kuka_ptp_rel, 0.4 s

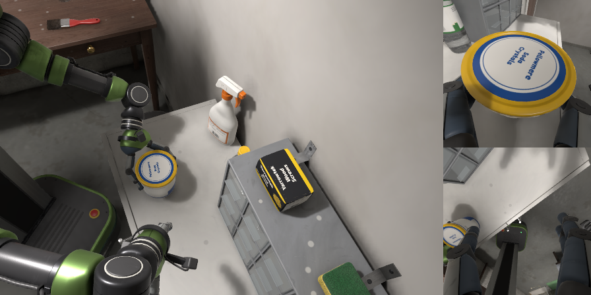R joints -7 34 65 43 -97 91, 658 -70 1082, 4 6 -100, 20 -98 -5, 126, tips 0 -75 146, 12 74 147, -12 74 147. L joints 21 -1 65 69 -84 -8, 516 174 911, 76 -44 -47, -50 -87 0, 97, tips 0 57 145, 12 -57 147, -12 -56 147. Torso joints 837. Camera 766 -168 1778, -11 50 -86, 93 35 9

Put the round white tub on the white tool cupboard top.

R: PTP_REL {A1 0.00, A2 0.08, A3 -0.13, A4 0.00, A5 0.02, A6 -0.03}
L: PTP_REL {A1 0.05, A2 0.11, A3 0.02, A4 -0.04, A5 -0.09, A6 0.13}
L: GRIP(105.1)
L: SET_thumb({thumb_x 0.0, thumb_y 28.5, thumb_z -0.5})
L: SET_index({index_x 0.0, index_y -24.3, index_z -0.2})
L: SET_middle({middle_x 0.0, middle_y -25.8, middle_z -0.1})
